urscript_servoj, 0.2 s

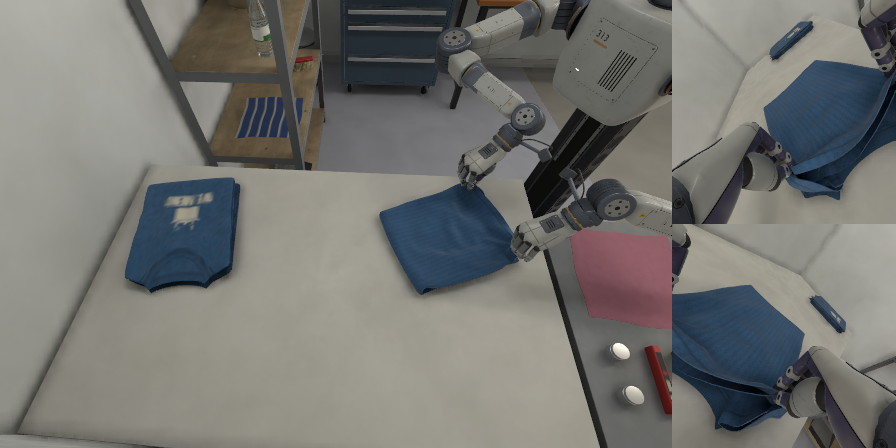R joints 77 14 -93 107 34 -93 96, 517 40 869, 8 0 -100, 100 -5 8, 0, tips 15 38 125, 22 49 125, 3 48 126, -13 47 122, -28 49 109. L joints 36 60 -42 117 46 -63 33, 540 259 870, 8 -1 -100, -96 26 -8, 0, tips 13 -45 123, 22 -50 126, 3 -45 125, -13 -47 122, -28 -49 110. Torso joints 651. Base. Camera 1131 430 1641, -22 -49 -84, -89 45 -2
servoj([1.3369, 0.2461, -1.6251, 1.8622, 0.5995, -1.6146, 1.6797]) # right
rq_move(255) # right
set_thumb([0.015, 0.038, 0.125]) # right
set_index([0.022, 0.049, 0.125]) # right
set_middle([0.003, 0.048, 0.126]) # right
set_ring([-0.013, 0.047, 0.122]) # right
set_little([-0.028, 0.049, 0.109]) # right
servoj([0.6315, 1.0471, -0.7341, 2.0455, 0.8043, -1.1046, 0.5745]) # left
rq_move(255) # left
set_thumb([0.013, -0.045, 0.123]) # left
set_index([0.022, -0.050, 0.126]) # left
set_middle([0.003, -0.045, 0.125]) # left
set_ring([-0.013, -0.047, 0.122]) # left
set_little([-0.028, -0.049, 0.110]) # left
set_torso([0.651])
set_base([0.000, 0.000, 0.0000])

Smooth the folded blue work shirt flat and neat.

servoj([1.3428, 0.2432, -1.6236, 1.8613, 0.5949, -1.6206, 1.6787]) # right
set_thumb([0.021, 0.080, 0.102]) # right
set_index([0.018, 0.025, 0.113]) # right
set_middle([0.006, 0.036, 0.119]) # right
set_ring([-0.012, 0.048, 0.122]) # right
set_little([-0.028, 0.050, 0.109]) # right
servoj([0.6391, 1.0441, -0.7313, 2.0450, 0.8070, -1.1096, 0.5737]) # left
set_thumb([0.020, -0.080, 0.101]) # left
set_index([0.018, -0.026, 0.113]) # left
set_middle([0.005, -0.035, 0.119]) # left
set_little([-0.028, -0.048, 0.110]) # left
